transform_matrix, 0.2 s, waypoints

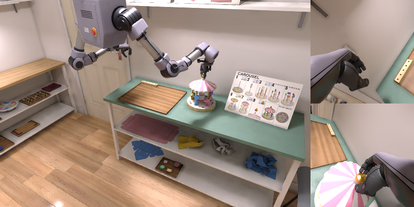R 543 -376 252, 0 -2 -100, 68 74 -2, 35, tips 15 21 124, 23 71 125, 5 72 125, -11 40 66, -27 37 60. L 382 303 305, 36 12 -92, -93 13 -35, 25, tips 15 -27 124, 22 -67 125, 5 -67 125, -11 -40 66, -27 -37 59. Base. Camera -674 -1148 885, 58 62 -52, 71 -70 -4
right matrix: -0.737 0.676 -0.003 0.543 0.676 0.737 -0.022 -0.376 -0.013 -0.018 -1.000 0.252; gripper: 0.035; thumb: 0.015 0.021 0.124; index: 0.023 0.071 0.125; middle: 0.005 0.072 0.125; ring: -0.011 0.040 0.066; little: -0.027 0.037 0.060
left matrix: -0.078 -0.929 0.361 0.382 -0.984 0.129 0.119 0.303 -0.158 -0.346 -0.925 0.305; gripper: 0.025; thumb: 0.015 -0.027 0.124; index: 0.022 -0.067 0.125; middle: 0.005 -0.067 0.125; ring: -0.011 -0.040 0.066; little: -0.027 -0.037 0.059
base: 0.000 0.000 0.000

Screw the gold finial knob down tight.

right matrix: -0.964 0.268 -0.004 0.544 0.268 0.964 -0.004 -0.375 0.003 -0.005 -1.000 0.253; gripper: 0.028; thumb: 0.015 0.025 0.124; index: 0.023 0.067 0.125; middle: 0.005 0.068 0.125
left matrix: -0.078 -0.929 0.361 0.382 -0.984 0.129 0.120 0.303 -0.158 -0.346 -0.925 0.305; thumb: 0.015 -0.026 0.124
